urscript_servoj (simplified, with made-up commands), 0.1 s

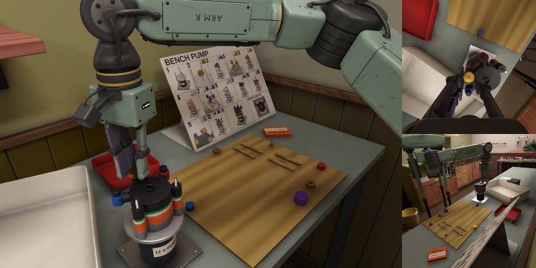R joints 12 111 -82 96 -68 95 -45, 614 320 962, 0 0 -100, -74 -67 0, 22. Torso joints 610. Base. Camera 200 349 1237, 83 -31 -47, -36 -93 -2
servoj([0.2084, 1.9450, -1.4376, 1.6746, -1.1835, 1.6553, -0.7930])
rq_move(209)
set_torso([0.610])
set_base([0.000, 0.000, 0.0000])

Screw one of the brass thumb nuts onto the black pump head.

servoj([0.2093, 1.9505, -1.4444, 1.6756, -1.1791, 1.6481, -0.2544])
rq_move(226)
set_torso([0.611])
set_base([0.000, 0.000, -0.0001])
